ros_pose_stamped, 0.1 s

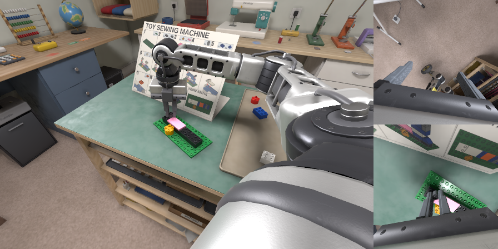R 452 -359 46, 0 0 -100, -77 -64 0, 14. L 300 471 123, 0 0 -100, 72 -69 0, 110. Base. Head -47 42. Camera 96 -61 407, 51 -54 -67, -73 -68 0
right_pose: {position: {x: 0.4520, y: -0.3594, z: 0.0457}, orientation: {x: -0.905, y: 0.425, z: -0.001, w: 0.001}}
right_gripper: {position: 0.0143}
left_pose: {position: {x: 0.3000, y: 0.4713, z: 0.1228}, orientation: {x: 0.920, y: 0.392, z: 0.001, w: 0.001}}
left_gripper: {position: 0.1100}
base: {forward: 0.0000, left: 0.0000, turn_left: 0.000}
head: {pan: -0.820, tilt: 0.734}

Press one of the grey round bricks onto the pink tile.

right_pose: {position: {x: 0.4520, y: -0.3594, z: 0.0457}, orientation: {x: -0.905, y: 0.425, z: 0.000, w: 0.000}}
right_gripper: {position: 0.0283}
left_pose: {position: {x: 0.3004, y: 0.4711, z: 0.1229}, orientation: {x: 0.920, y: 0.392, z: 0.001, w: 0.000}}
base: {forward: 0.0000, left: 0.0001, turn_left: 0.000}
